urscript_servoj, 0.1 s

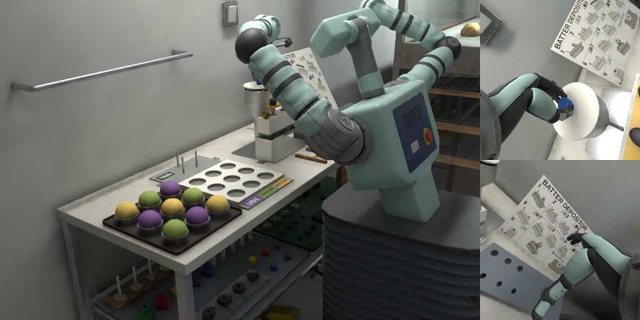R joints 98 131 -44 115 142 -97 55, 416 -424 272, 0 0 -100, 100 -8 0, 81, tips 13 -32 89, 18 110 89, 3 111 91. L joints 151 37 -98 79 129 -69 61, 573 -96 246, 0 -1 -100, -85 53 -1, 19, tips 12 -23 104, 20 -54 105, 5 -55 105. Torso joints 92. Base. Camera -374 1251 592, 57 -74 -37, -80 -60 -4
servoj([1.7093, 2.2810, -0.7629, 2.0030, 2.4731, -1.6931, 0.9546]) # right
rq_move(0) # right
set_thumb([0.013, -0.032, 0.089]) # right
set_index([0.018, 0.110, 0.089]) # right
set_middle([0.003, 0.111, 0.091]) # right
servoj([2.6350, 0.6442, -1.7137, 1.3719, 2.2430, -1.2017, 1.0725]) # left
rq_move(196) # left
set_thumb([0.012, -0.023, 0.104]) # left
set_index([0.020, -0.054, 0.105]) # left
set_middle([0.005, -0.055, 0.105]) # left
set_torso([0.092])
set_base([0.000, 0.000, 0.0000])

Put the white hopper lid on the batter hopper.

set_thumb([0.013, -0.031, 0.089]) # right
set_index([0.018, 0.110, 0.090]) # right
set_middle([0.003, 0.111, 0.090]) # right
servoj([2.6300, 0.6449, -1.7158, 1.3791, 2.2328, -1.1933, 1.0760]) # left
rq_move(242) # left
set_thumb([0.013, -0.038, 0.100]) # left
set_index([0.019, -0.047, 0.103]) # left
set_middle([0.005, -0.048, 0.102]) # left
set_base([0.000, 0.000, -0.0001])
